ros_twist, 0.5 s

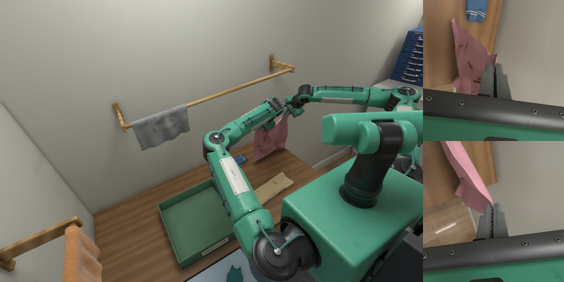R 677 -364 1069, 56 1 -83, 83 0 56, 2. L 674 -172 1065, 56 -1 -83, 83 0 56, 2. Base. Camera -105 431 1730, 74 -30 -60, -46 -88 -13

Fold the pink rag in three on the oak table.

right_twist: {linear: {x: -0.072, y: -0.001, z: -0.029}, angular: {x: 0.00, y: 0.09, z: 0.00}}
right_gripper: {position: 0.003}
left_twist: {linear: {x: -0.072, y: 0.000, z: -0.028}, angular: {x: 0.00, y: 0.10, z: 0.00}}
left_gripper: {position: 0.003}
cmd_vel: {linear: {x: 0.000, y: 0.000}, angular: {z: 0.000}}
